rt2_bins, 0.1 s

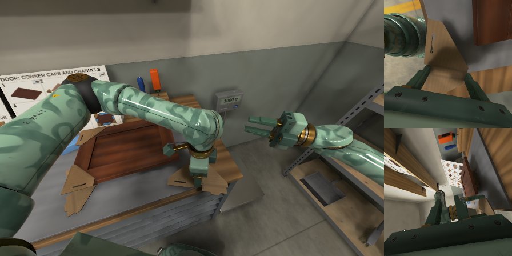R 478 -103 218, 10 100 0, -1 0 -100, 30. L 365 36 85, 1 0 -100, 100 10 1, 82. Base. Head 12 45. Camera 159 16 492, 69 15 -71, 21 -98 0

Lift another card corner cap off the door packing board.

0 128 128 128 128 128 128 185 133 130 141 128 127 94 77 128 128 128 128 128
